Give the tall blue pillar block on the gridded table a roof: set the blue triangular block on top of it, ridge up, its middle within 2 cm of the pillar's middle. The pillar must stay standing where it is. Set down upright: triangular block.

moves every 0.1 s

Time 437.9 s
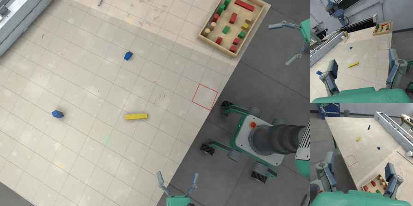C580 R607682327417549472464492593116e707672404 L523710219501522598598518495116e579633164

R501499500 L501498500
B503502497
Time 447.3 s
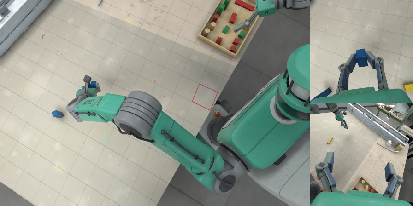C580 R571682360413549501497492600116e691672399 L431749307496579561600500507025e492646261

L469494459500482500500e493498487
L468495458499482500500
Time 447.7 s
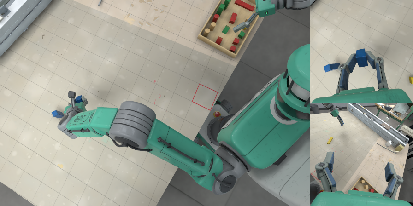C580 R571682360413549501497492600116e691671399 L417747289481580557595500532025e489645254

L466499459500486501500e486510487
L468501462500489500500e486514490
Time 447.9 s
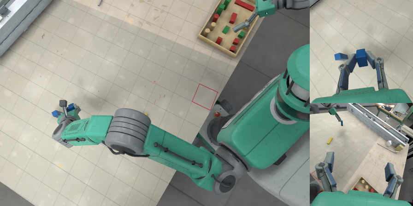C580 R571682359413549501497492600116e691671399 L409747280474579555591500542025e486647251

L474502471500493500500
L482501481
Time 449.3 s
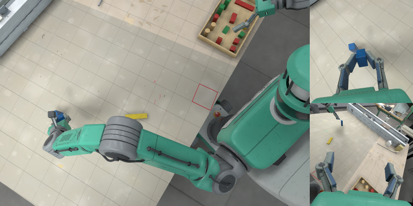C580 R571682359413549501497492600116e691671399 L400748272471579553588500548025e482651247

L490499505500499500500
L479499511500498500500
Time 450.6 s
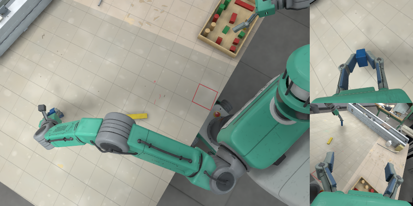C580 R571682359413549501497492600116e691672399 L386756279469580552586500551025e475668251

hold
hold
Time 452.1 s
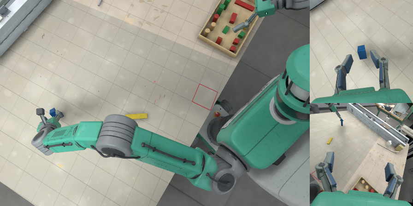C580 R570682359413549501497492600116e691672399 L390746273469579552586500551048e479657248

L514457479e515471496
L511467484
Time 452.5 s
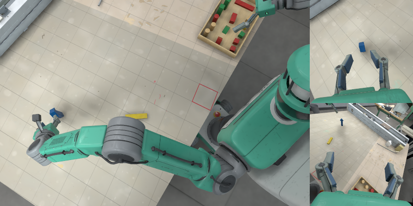C580 R571682359413549501497492600116e691671399 L394732266469579552586500551048e484646246

hold
L501498500
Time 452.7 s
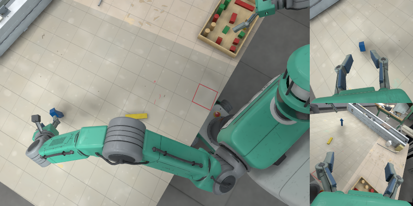C580 R571682359413549501497492600116e691671399 L394732266469580552586500551048e485646245

hold
hold
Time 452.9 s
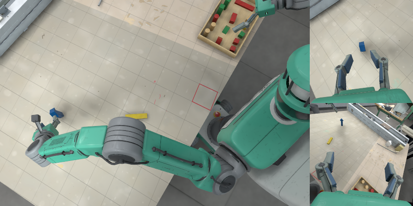C580 R571682359413549501497492600116e691671399 L394732266469580552586500551048e485646246

hold
hold
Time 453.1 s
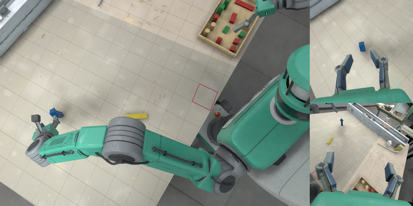C580 R571682359413549501497492600116e691671399 L394732266469580552586500551048e485646246

hold
hold
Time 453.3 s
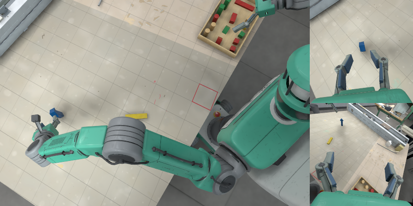C580 R571682359413549501497492600116e691671399 L394732266469580552586500551048e485646246

hold
hold
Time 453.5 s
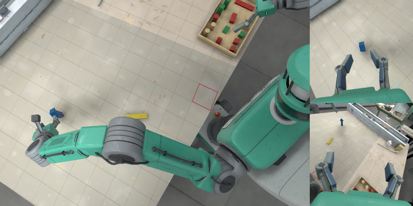C580 R571682359413549501497492600116e691671399 L394732266469580552586500551048e485646246

done
